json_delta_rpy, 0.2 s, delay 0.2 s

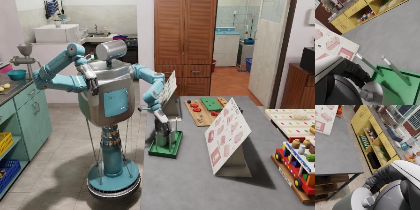R 487 -332 394, 0 0 -100, 100 -1 0, 48, tips 15 13 125, 23 75 126, 6 75 126. L 665 -14 106, 0 0 -100, -99 -12 0, 47, tips 15 -15 125, 24 -77 126, 7 -78 125. Base. Camera 1625 -854 854, -70 59 -41, 65 76 -1

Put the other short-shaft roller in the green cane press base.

{"right": {"grip": 0.34}, "left": {"grip": 0.53, "thumb": {"thumb_x": -0.9, "thumb_y": 11.1, "thumb_z": 1.1}, "index": {"index_x": 1.1, "index_y": -6.9, "index_z": 1.0}, "middle": {"middle_x": 0.0, "middle_y": -5.1, "middle_z": 1.0}}}
